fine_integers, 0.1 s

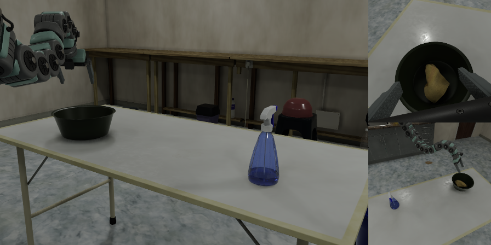R 737 440 254, 50 36 -79, 59 -81 1, 110. Camera -207 -721 453, 80 54 -25, 56 -83 1
73678,43976,25403,-26616,-8678,-9160,10975

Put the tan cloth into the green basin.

done
